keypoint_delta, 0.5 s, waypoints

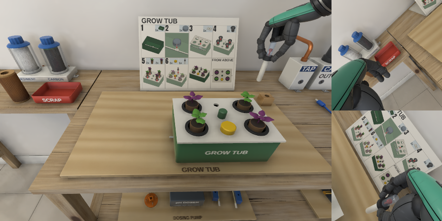R 301 168 464, 0 100 1, -54 -1 84, 17, tips 16 30 124, 24 62 126, 6 62 125, -10 42 56, -22 42 51. L -415 159 246, -1 100 0, -7 0 -100, 68, tips 15 -5 124, 24 -88 126, 6 -88 125, -10 -40 66, -22 -39 59. Base. Head -6 29. Camera 391, 1 63 77, 100 -2 0

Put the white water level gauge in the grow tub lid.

R380486434496500516499500480t501508498i499496499m500496499r500500500l500500500 L500500500500500504500500496t500500500i500500500m500501500r500500500l500500500 B500500500
